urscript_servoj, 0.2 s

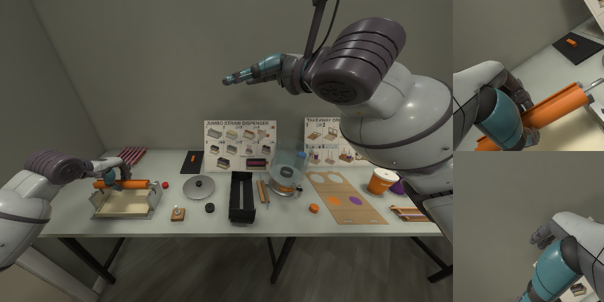R joints 88 57 -26 140 -139 83 -47, 654 -186 535, 67 70 -25, 72 -69 -3, 119, tips 21 -14 152, 30 130 154, 6 130 155. L joints 67 46 -28 107 45 -72 19, 800 274 131, 15 -4 -99, -95 26 -15, 33, tips 21 -31 153, 30 -84 154, 6 -84 154. Torso joints 415. Base. Camera 229 -24 588, 81 -23 -54, -27 -96 0
servoj([1.5374, 0.9914, -0.4472, 2.4500, -2.4338, 1.4547, -0.8201]) # right
rq_move(0) # right
set_thumb([0.021, -0.014, 0.152]) # right
set_index([0.030, 0.130, 0.154]) # right
set_middle([0.006, 0.130, 0.155]) # right
servoj([1.1626, 0.7963, -0.4846, 1.8701, 0.7903, -1.2572, 0.3293]) # left
rq_move(185) # left
set_thumb([0.021, -0.031, 0.153]) # left
set_index([0.030, -0.084, 0.154]) # left
set_middle([0.006, -0.084, 0.154]) # left
set_torso([0.415])
set_base([0.000, 0.000, 0.0000])

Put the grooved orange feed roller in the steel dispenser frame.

servoj([1.5381, 0.9911, -0.4477, 2.4512, -2.4348, 1.4566, -0.8191]) # right
servoj([1.1634, 0.7981, -0.4847, 1.8707, 0.7971, -1.2554, 0.3214]) # left
rq_move(216) # left
set_thumb([0.025, -0.067, 0.141]) # left
set_index([0.029, -0.060, 0.146]) # left
set_middle([0.007, -0.072, 0.149]) # left
set_base([0.000, 0.000, -0.0001])
